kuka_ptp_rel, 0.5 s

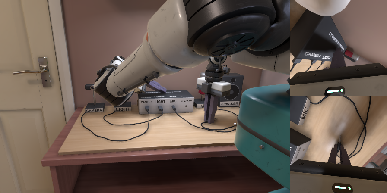R joints 102 13 -128 91 -76 56 -32, 453 -64 27, 0 0 -100, -98 -21 0, 12. L joints 56 20 -40 49 97 -69 45, 647 65 109, 19 -82 -53, 55 -36 75, 0. Torso joints 392. Base. Camera -162 397 369, 91 -27 -32, -29 -96 -1

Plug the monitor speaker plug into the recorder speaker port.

R: PTP_REL {A1 0.84, A2 -0.17, A3 3.66, A4 -1.53, A5 1.22, A6 4.55, A7 -17.62}
R: GRIP(0.0)
